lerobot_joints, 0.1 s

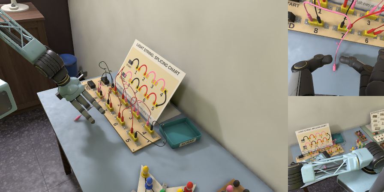R joints -65 83 -47 134 -33 -40 -169, 534 38 69, 38 -21 -90, -30 -95 9, 18, tips 0 -22 158, 30 125 157, 0 19 160, -30 125 157. Torso joints 706. Base. Camera -15 -559 751, 70 36 -61, 52 -85 9
{"j1.pos": -64.9, "j2.pos": 82.5, "j3.pos": -46.7, "j4.pos": 134.3, "j5.pos": -32.8, "j6.pos": -40.4, "j7.pos": -169.1, "grip.pos": 12, "thumb_x.pos": 0.0, "thumb_y.pos": -22.0, "thumb_z.pos": 158.0, "index_x.pos": 30.3, "index_y.pos": 124.5, "index_z.pos": 157.0, "middle_x.pos": 0.0, "middle_y.pos": 19.3, "middle_z.pos": 160.4, "ring_x.pos": -30.3, "ring_y.pos": 124.6, "ring_z.pos": 157.1, "t1.pos": 706.1, "forward.pos": 0.0, "left.pos": 0.0, "turn_left.pos": 0.0}

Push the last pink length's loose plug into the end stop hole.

{"j1.pos": -67.8, "j2.pos": 85.8, "j3.pos": -46.3, "j4.pos": 134.5, "j5.pos": -31.6, "j6.pos": -41.9, "j7.pos": -165.6, "grip.pos": 12, "thumb_x.pos": 0.0, "thumb_y.pos": -22.6, "thumb_z.pos": 158.5, "index_x.pos": 30.3, "index_y.pos": 124.8, "index_z.pos": 156.5, "middle_x.pos": 0.0, "middle_y.pos": 19.3, "middle_z.pos": 160.5, "ring_x.pos": -30.3, "ring_y.pos": 124.8, "ring_z.pos": 156.5, "t1.pos": 705.3, "forward.pos": 0.0, "left.pos": 0.0, "turn_left.pos": 0.0}
